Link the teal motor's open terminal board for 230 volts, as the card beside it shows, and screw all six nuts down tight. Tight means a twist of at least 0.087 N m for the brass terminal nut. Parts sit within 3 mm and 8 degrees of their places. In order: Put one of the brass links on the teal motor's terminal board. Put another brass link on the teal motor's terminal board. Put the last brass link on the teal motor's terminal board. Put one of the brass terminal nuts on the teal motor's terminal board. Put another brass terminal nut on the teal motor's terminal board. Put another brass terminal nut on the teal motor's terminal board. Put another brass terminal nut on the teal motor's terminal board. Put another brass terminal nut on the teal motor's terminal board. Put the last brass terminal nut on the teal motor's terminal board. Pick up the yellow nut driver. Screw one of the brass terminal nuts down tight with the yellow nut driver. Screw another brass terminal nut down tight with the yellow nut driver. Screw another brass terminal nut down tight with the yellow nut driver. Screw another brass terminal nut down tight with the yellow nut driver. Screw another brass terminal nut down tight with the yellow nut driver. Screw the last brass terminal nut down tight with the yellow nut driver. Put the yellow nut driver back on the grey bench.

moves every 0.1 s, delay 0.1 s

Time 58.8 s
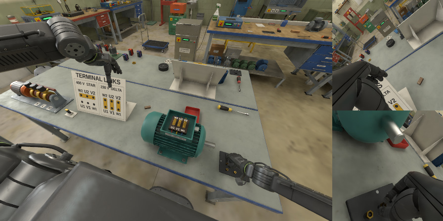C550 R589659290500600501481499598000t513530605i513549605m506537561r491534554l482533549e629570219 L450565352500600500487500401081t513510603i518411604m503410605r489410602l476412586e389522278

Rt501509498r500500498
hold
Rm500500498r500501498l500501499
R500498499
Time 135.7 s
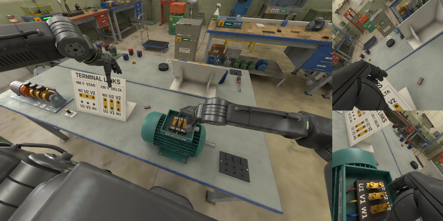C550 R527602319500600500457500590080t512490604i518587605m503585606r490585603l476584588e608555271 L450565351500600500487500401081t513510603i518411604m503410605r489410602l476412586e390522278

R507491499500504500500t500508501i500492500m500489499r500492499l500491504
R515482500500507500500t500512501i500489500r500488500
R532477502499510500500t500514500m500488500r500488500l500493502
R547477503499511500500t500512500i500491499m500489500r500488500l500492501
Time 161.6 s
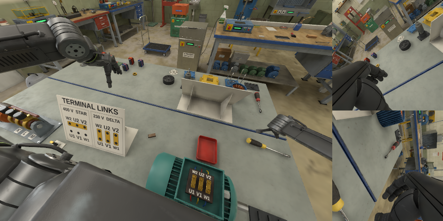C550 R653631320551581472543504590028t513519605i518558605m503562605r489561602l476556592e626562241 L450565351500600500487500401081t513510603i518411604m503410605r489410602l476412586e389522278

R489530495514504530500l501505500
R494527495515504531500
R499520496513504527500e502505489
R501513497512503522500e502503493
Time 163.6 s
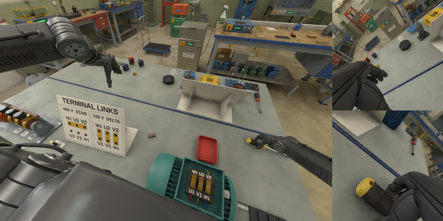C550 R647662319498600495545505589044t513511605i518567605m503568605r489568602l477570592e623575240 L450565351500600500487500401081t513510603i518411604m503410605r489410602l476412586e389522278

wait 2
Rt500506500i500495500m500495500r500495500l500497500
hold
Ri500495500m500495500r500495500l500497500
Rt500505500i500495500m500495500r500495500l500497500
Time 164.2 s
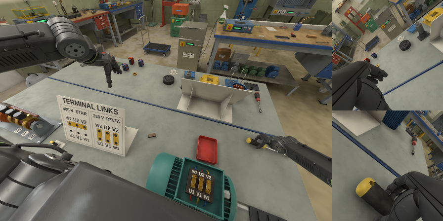C550 R647662319498600495545505589037t513515605i518564605m503564605r489565602l477568592e623575240 L450565351500600500487500401081t513510603i518411604m503410605r489410602l476412586e389522278

Rt499504500i500495500m500495500r500495500l500497500
Rt499504500i500495500m500495500r500495500l500497500
Rt500502500i500501500m500495500r500495500l500497500
Ri500499500m500499500r500495500l500496500
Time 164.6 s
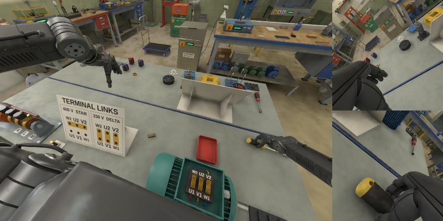C550 R647662319498600495545505589028t513518605i518560605m504559605r489559602l477565592e623575240 L450565351500600500487500401081t513510603i518411604m503410605r489410602l476412586e389522278

Rt500506498i500497499l500492500
Rt501510498i500495499m500499499r500499500
hold
Ri500495499m500497499r500498500l500498500
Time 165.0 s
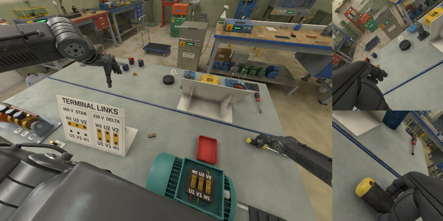C550 R647662319498600495545505589027t513519604i518559605m503558606r489556602l477557592e623575240 L450565351500600500487500401081t513510603i518411604m503410605r489410602l476412586e389522278

Rt500508498
hold
hold
hold
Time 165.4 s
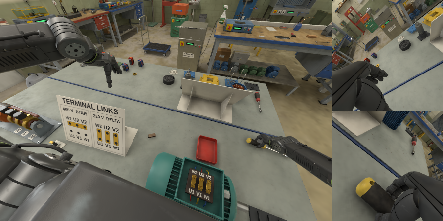C550 R647662319498600495545505589026t513519604i518559605m503558605r489556603l477555592e623575240 L450565351500600500487500401081t513510603i518411604m503410605r489410602l476412586e389522278

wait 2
R500494499499500498500
R500487498498500496500r501497499
R501478498496500492500
R502471497494500488500
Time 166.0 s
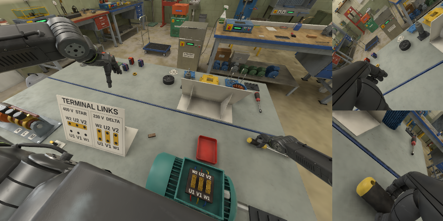C550 R647661319500600494545505589026t513519604i518559605m503558605r489556603l477555592e624574239 L450565351500600500487500401081t513510603i518411604m503410605r489410602l476412586e389522278

R506464496492500484500e507481497
R509459495491500482500e507479498
R513458493490500480500e506480499
R516460491490500480500e505483499
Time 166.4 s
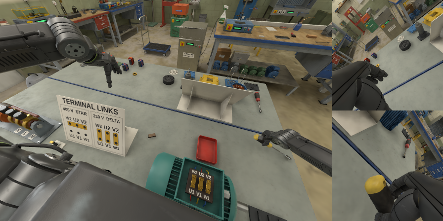C550 R649650317516598486546505588026t513519604i518558605m503558605r490555602l477555592e626568237 L450565351500600500487500401081t513510603i518411604m503410605r489410602l476412586e389522278

R520463489490500480500
R522467488490500481500
R521472489491500483500
R519478489492500486500t498505499i500499500m500496498l500499500
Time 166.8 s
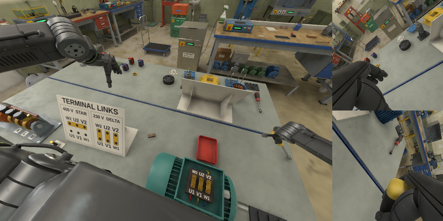C550 R655638314536590476547504588023t514521604i518556605m503558605r490554602l477555592e628563236 L450565351500600500487500401081t513510603i518411604m503410605r489410602l476412586e389522278

R516484491494500489500
R512489493496500492500
R506493496498500495500
hold
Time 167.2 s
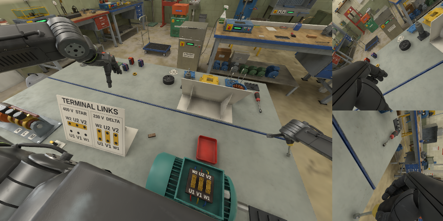C550 R662631311549581469548504588022t513522604i518555604m503558605r490554602l477554592e628561235 L450565351500600500487500401081t513510603i518411604m503410605r489410602l476412586e389522278

hold
hold
Rt498502501i500504501m500498501r500498499
R500500499
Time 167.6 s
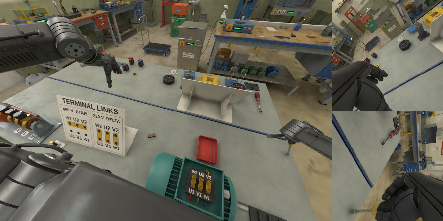C550 R664630310552579468548504588022t513522604i518555605m503558605r490554602l477554592e628561235 L450565351500600500487500401081t513510603i518411604m503410605r489410602l476412586e389522278

hold
Ri500502500
Ri500502500
hold
Ri500502500
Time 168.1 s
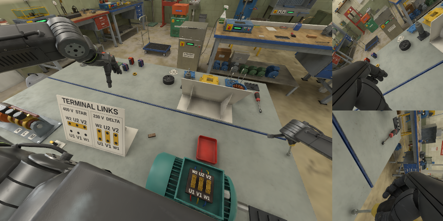C550 R664630310552579468548504588026t513520605i518560605m503558606r490554602l477554592e628561235 L450565351500600500487500401081t513510603i518411604m503410605r489410602l476412586e389522278

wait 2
R493504501502500503500
R487509504504500508500
R480517507506500512500
R477522510508500516500
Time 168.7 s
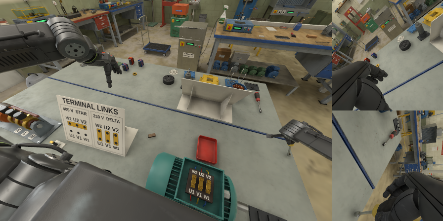C550 R662631311549581469548504588026t512520605i518561605m503558606r490554602l477554592e628561235 L450565351500600500487500401081t513510603i518411604m503410605r489410602l476412586e389522278

R477527510509500518500
R479529510509500518500
R483529507508500516500e496510505
R486526505508500514500e497508505
